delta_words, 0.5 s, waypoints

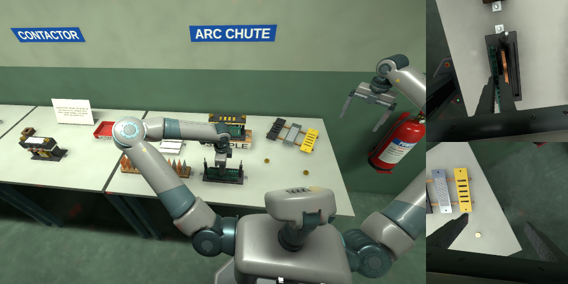R 613 646 695, 0 100 0, 73 0 -68, 128. L 0 838 587, 0 100 0, 13 0 99, 10. Base. Camera 923, -4 73 68, 100 6 0

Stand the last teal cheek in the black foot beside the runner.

R right 0 tipaway 0 L up 3 tipaway 0 open 15 B500500500
